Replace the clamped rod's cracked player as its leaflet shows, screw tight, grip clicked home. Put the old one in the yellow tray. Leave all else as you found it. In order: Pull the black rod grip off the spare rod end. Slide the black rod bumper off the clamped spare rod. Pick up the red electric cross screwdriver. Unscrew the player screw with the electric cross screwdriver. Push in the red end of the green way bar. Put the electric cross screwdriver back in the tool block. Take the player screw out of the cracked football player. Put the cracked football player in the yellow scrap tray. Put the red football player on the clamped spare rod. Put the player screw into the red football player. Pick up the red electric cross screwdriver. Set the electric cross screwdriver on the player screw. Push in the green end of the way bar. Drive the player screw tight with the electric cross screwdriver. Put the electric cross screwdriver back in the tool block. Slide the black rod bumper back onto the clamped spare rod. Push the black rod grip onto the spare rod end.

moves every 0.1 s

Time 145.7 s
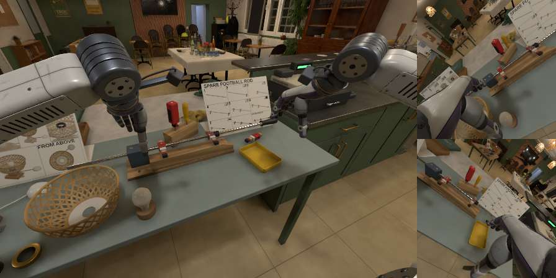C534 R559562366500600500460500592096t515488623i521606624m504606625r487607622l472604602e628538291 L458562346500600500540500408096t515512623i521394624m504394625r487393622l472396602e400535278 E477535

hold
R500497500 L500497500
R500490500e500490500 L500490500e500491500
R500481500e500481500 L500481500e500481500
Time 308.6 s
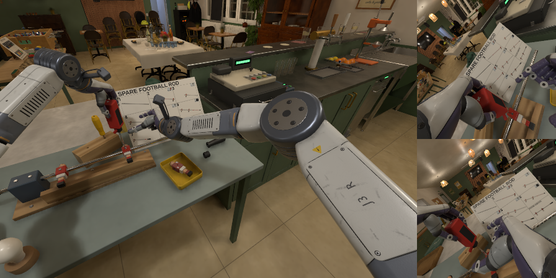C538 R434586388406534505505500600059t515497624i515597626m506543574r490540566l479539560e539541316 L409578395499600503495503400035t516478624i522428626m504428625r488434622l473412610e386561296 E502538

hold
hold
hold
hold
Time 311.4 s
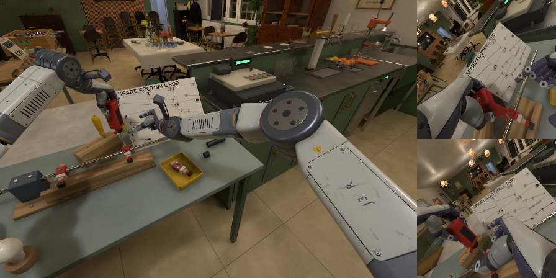C538 R434586388406534505505500600059t515497624i515597626m506543574r490540566l479539560e539541316 L409578395499600503495503400035t515478624i522428626m504427625r488434622l473412610e386561296 E502538

hold
hold
hold
hold
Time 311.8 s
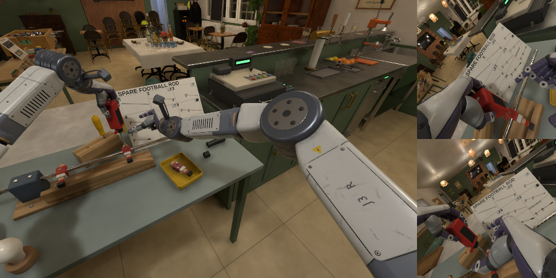C538 R434586388406534505505500600059t515497624i515597626m506543574r490540566l479539560e539541316 L409578395500600503495503400035t515478624i522428626m504427625r488434622l473412610e386561296 E502538

hold
hold
hold
hold
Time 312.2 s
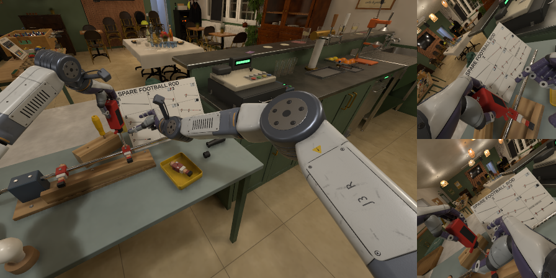C538 R434586388406534505505500600059t515497624i515597626m506543574r490540566l479539560e539541317 L409578395500600503495503400035t515478624i522428626m504427625r488434622l473412610e386561296 E502538

L499509502
hold
hold
hold
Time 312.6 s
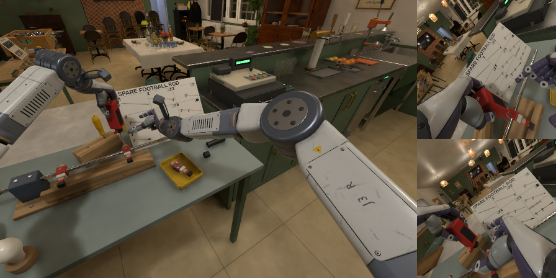C538 R434586388406534505505500600059t515497624i515597626m506543574r490540566l479539560e539541317 L409578396500600503495503400035t515478624i522428626m504427625r488434622l473412610e386561296 E502538

hold
hold
hold
hold
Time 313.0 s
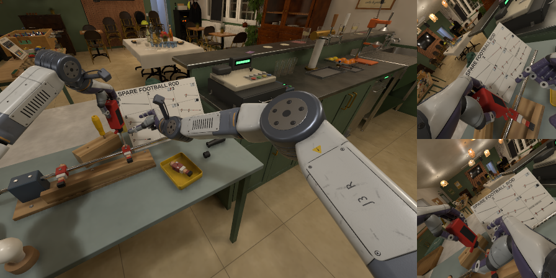C538 R434586388406534505505500600059t515497624i515597626m506543574r490540566l479539560e539541316 L409578396500600503495503400035t515478624i522428626m504427625r488434622l473412610e386561296 E502538

hold
hold
hold
hold
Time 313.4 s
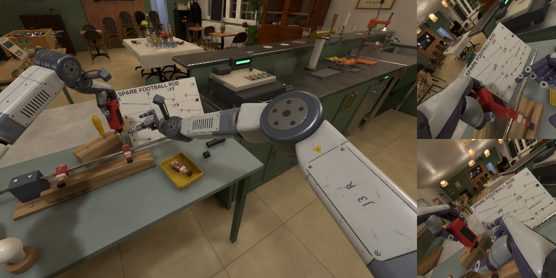C538 R434586388406534505505500600059t515497624i515597626m506543574r490540566l479539560e539541317 L409578396500600503495503400035t515478624i522428626m504427625r488434622l473412610e386561296 E502538

L499509501
hold
hold
hold
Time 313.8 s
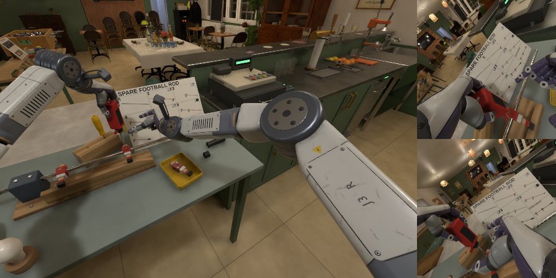C538 R434586388406534505505500600059t515497624i515597626m506543574r490540566l479539560e539541316 L409578396500600503495503400035t515478624i522428626m504427625r488434622l473412610e386561296 E502538

hold
hold
hold
hold
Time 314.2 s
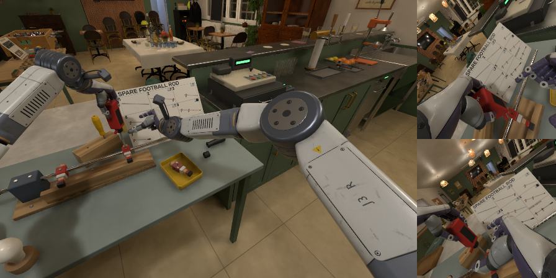C538 R434586388406534505505500600059t515497624i515597626m506543574r490540566l479539560e539541317 L409578396500600503495503400035t515478624i522428626m504427625r488434622l473412610e386561296 E502538

hold
hold
hold
hold
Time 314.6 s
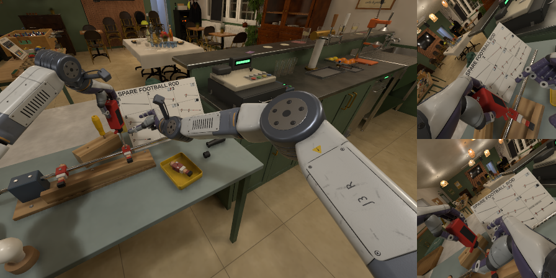C538 R434586388406534505505500600059t515497624i515597626m506543574r490540566l479539560e539541316 L409578396500600503495503400035t515478624i522428626m504427625r488434622l473412610e386561296 E502538

hold
hold
hold
hold
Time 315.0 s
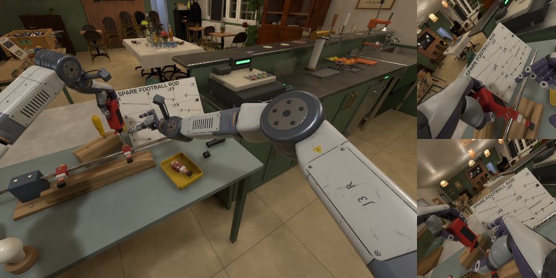C538 R434586388406534505505500600059t515497624i515597626m506543574r490540566l479539560e539541317 L409578396500600503495503400035t515478624i522428626m504427625r488434622l473412610e386561296 E502538

hold
hold
hold
hold
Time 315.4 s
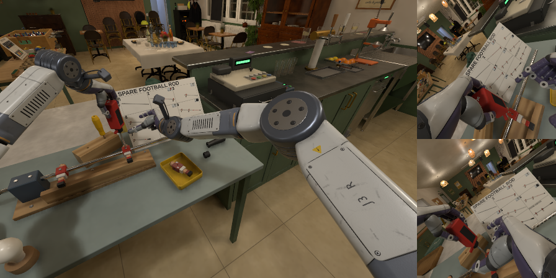C538 R434586388406534505505500600059t515497624i515597626m506543574r490540566l479539560e539541316 L409578396500600503495503400035t515478624i522428626m504427625r488434622l473412610e386561296 E502538

hold
hold
hold
hold
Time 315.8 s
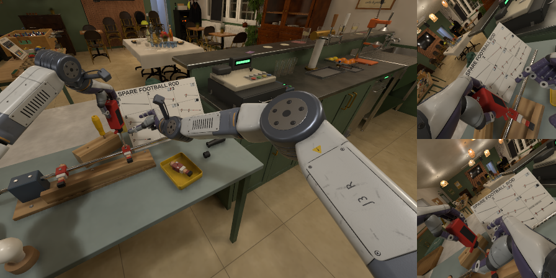C538 R434586388406534505505500600059t515497624i515597626m506543574r490540566l479539560e539541316 L409578396500600503495503400035t515478624i522428626m504427625r488434622l473412610e386561296 E502538

hold
Lt504462485i498526491
hold
hold
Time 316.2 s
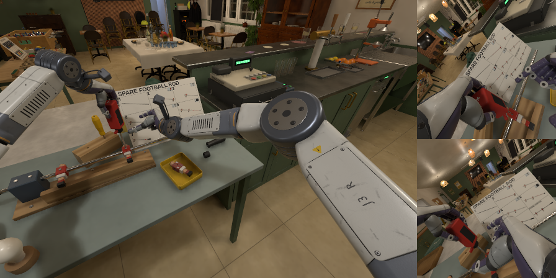C538 R434586388406534505505500600059t515497624i515597626m506543574r490540566l479539560e539541316 L409578396500600503495503400035t515478624i520428625m503427625r488434622l473412610e386561296 E502538

hold
hold
hold
hold
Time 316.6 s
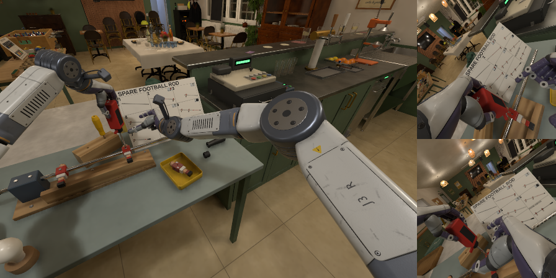C538 R434586388406534505505500600059t515497624i515597626m506543574r490540566l479539560e539541317 L409578396500600503495503400035t515478624i520428625m503428625r488434622l473412610e386561296 E502538

hold
hold
hold
hold
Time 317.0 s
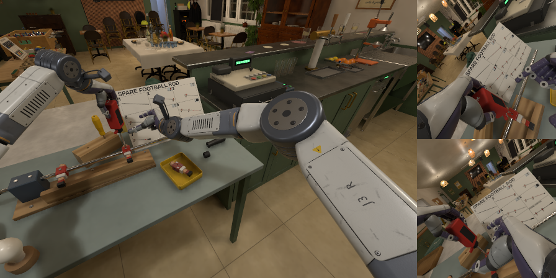C538 R434586388406534505505500600059t515497624i515597626m506543574r490540566l479539560e539541317 L409578396500600503495503400035t515478624i520428625m503428625r488434622l473412610e386561296 E502538

hold
Lt503462485m501515495
hold
hold
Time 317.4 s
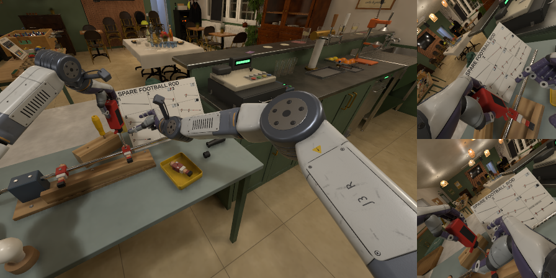C538 R434586388406534505505500600059t515497624i515597626m506543574r490540566l479539560e539541316 L409578396500600503495503400035t514478624i520428625m504428625r488434622l473412610e386561296 E502538

hold
hold
hold
hold
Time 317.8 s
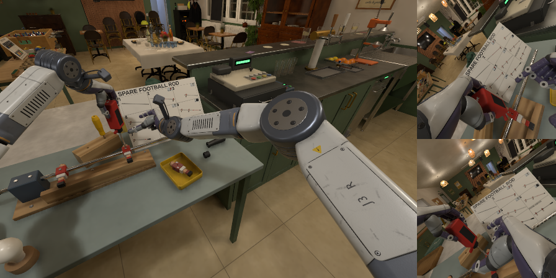C538 R434586388406534505505500600059t515497624i515597626m506543574r490540566l479539560e539541317 L409578396499600503495503400035t514478624i520428625m504428625r488434622l473412610e386561296 E502538

hold
hold
hold
hold
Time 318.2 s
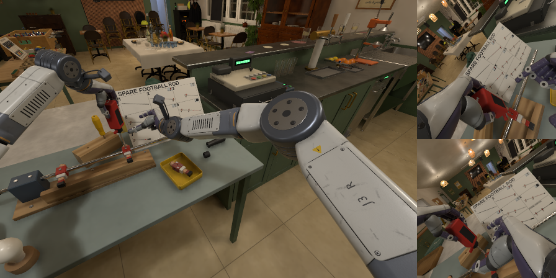C538 R434586388406534505505500600059t515497624i515597626m506543574r490540566l479539560e539541316 L409578396499600503495503400035t514478624i520428625m504428625r488434622l473412610e386561296 E502538

hold
hold
hold
hold
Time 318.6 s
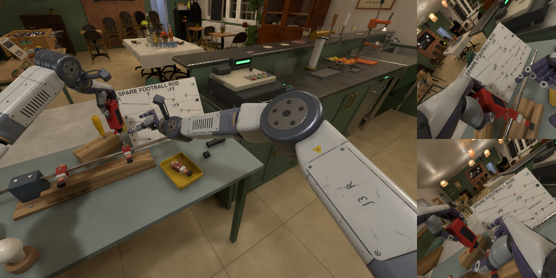C538 R434586388406534505505500600059t515497624i515597626m506543574r490540566l479539560e539541316 L409578396500600503495503400035t514478624i520428625m504428625r488434622l473412610e386561296 E502538

hold
hold
hold
hold
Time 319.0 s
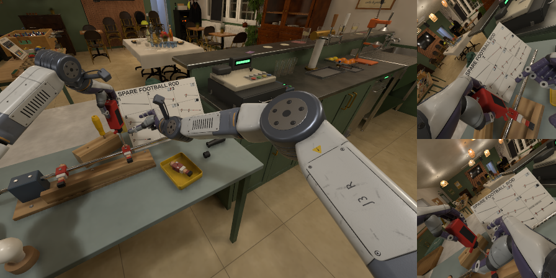C538 R434586388406534505505500600059t515497624i515597626m506543574r490540566l479539560e539541317 L409578396499600503495503400035t514478624i520428625m504428625r488434622l473412610e386561296 E502538

hold
hold
hold
hold
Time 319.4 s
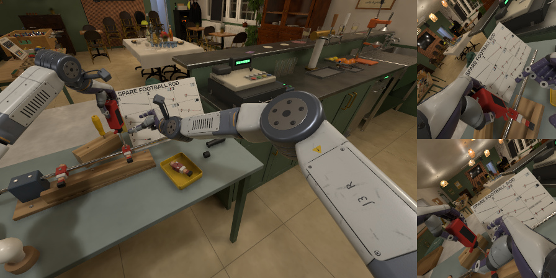C538 R434586388406534505505500600059t515497624i515597626m506543574r490540566l479539560e539541316 L409578396499600503495503400035t514478624i520428625m504428625r488434622l473412610e386561296 E502538

hold
hold
hold
hold
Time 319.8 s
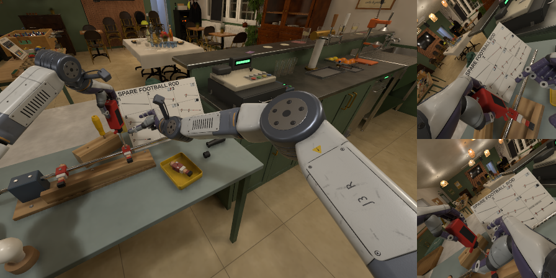C538 R434586388406534505505500600059t515497624i515597626m506543574r490540566l479539560e539541317 L409578396499600503495503400035t514478624i520428625m504428625r488434622l473412610e386561296 E502538

L499507501
L499505501
L499501501
L499498501
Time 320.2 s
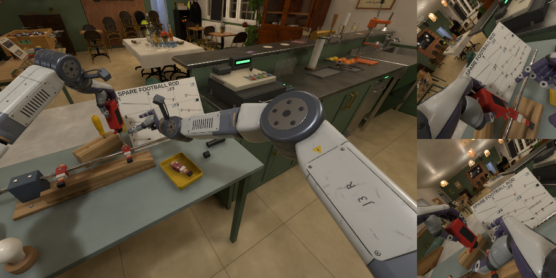C538 R434586388406534505505500600059t515497624i515597626m506543574r490540566l479539560e539541316 L409578395499600503495503400035t514478624i520428625m504428625r488434622l473412610e386561296 E502538

L499496501
L499495500
hold
hold
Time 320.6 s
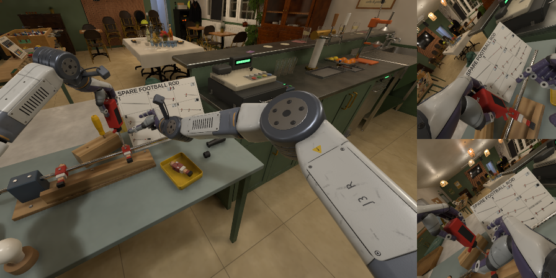C538 R434586388406534505505500600059t515497624i515597626m506543574r490540566l479539560e539541316 L409577395499600502495502400035t514478624i520428625m504428625r488434622l473412610e387560296 E502538

hold
Lt505462486i500525492
hold
hold
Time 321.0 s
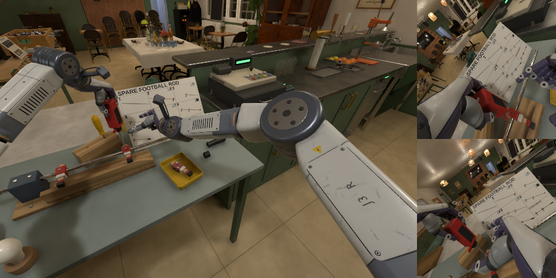C538 R434586388406534505505500600059t515497624i515597626m506543574r490540566l479539560e539541316 L409577395499600502495502400035t514478624i521428625m504428625r488434622l473412610e387560296 E502538

hold
L500500500
L500503500
L500506500
L500507499
